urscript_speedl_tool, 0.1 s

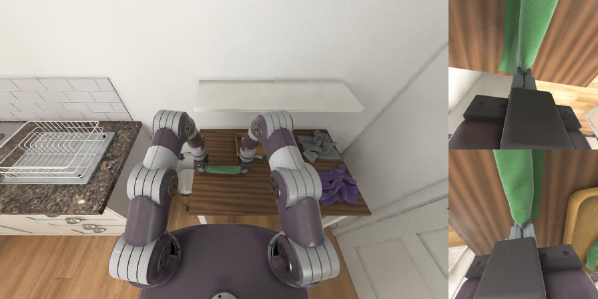R 111 782 466, 0 100 1, -1 -1 100, 7. L -125 781 472, -1 100 -1, 0 -1 -100, 6. Base. Head 0 52. Camera 844, 0 79 61, 100 0 0

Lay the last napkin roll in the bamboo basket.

speedl(in_tool([0.000, 0.000, -0.026, 0.00, 0.00, 0.00]), a=5) # right
rq_move(243) # right
speedl(in_tool([0.000, 0.000, -0.026, 0.00, 0.00, 0.00]), a=5) # left
rq_move(246) # left
set_base([0.000, 0.000, 0.00])
set_head([0.00, 0.00])
